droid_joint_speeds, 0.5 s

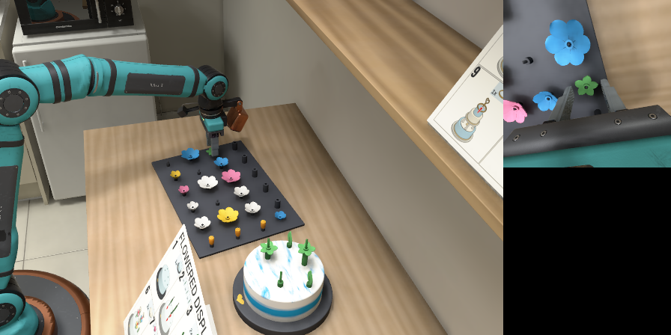R joints -33 13 97 0 70 18, 663 386 37, 0 0 -100, -24 97 0, 48. Camera 670 -948 982, 7 79 -61, 100 -8 1

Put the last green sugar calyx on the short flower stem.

[0.00, 0.01, 0.02, 0.00, -0.03, 0.00, 0.56]
